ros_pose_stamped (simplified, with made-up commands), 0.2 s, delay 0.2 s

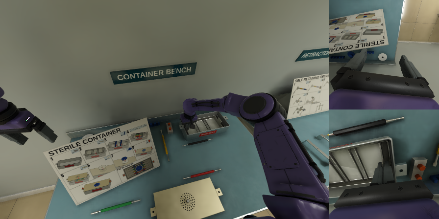R 597 -197 868, 1 -1 -100, -15 99 -1, 6. L 401 429 1147, 0 0 -100, 0 100 0, 93. Base. Camera 130 -7 1537, 69 -6 -72, -9 -100 0
right_pose: {position: {x: 0.5971, y: -0.1966, z: 0.8682}, orientation: {x: -0.076, y: 0.997, z: -0.005, w: 0.005}}
right_gripper: {position: 0.0060}
left_pose: {position: {x: 0.4005, y: 0.4292, z: 1.1473}, orientation: {x: 0.000, y: -1.000, z: 0.000, w: 0.000}}
left_gripper: {position: 0.0932}
base: {forward: 0.0000, left: 0.0000, turn_left: 0.000}

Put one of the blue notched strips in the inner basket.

right_pose: {position: {x: 0.5974, y: -0.1966, z: 0.9032}, orientation: {x: -0.077, y: 0.997, z: -0.006, w: 0.010}}
right_gripper: {position: 0.0136}
left_pose: {position: {x: 0.4348, y: 0.4244, z: 1.1457}, orientation: {x: 0.135, y: -0.991, z: 0.000, w: 0.000}}
left_gripper: {position: 0.0260}
base: {forward: -0.0001, left: 0.0000, turn_left: 0.001}
